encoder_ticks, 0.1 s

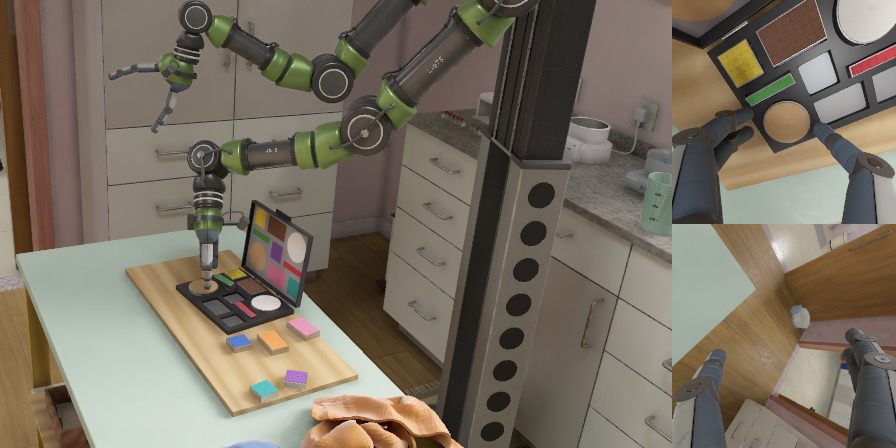R joints 0 31 88 9 -107 13, 756 -208 341, 77 -1 -64, 62 -23 75, 126, tips 0 -75 146, 12 74 147, -12 74 147. L joints -19 31 45 -37 -89 -70, 601 103 63, -2 -2 -100, 8 100 -2, 66, tips 0 42 145, 12 -41 147, -12 -41 147. Torso joints 802. Camera 681 1605 871, -21 -89 -41, -98 19 9
2050,2396,3045,2146,836,2195,126,0,-75,146,12,74,147,-12,74,147,1827,2402,2555,1629,1040,1251,66,0,42,145,12,-41,147,-12,-41,147,802

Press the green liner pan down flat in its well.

2050,2396,3045,2146,836,2195,126,0,-75,146,12,74,147,-12,74,147,1837,2411,2547,1718,934,1390,66,0,42,146,12,-42,147,-12,-41,147,802
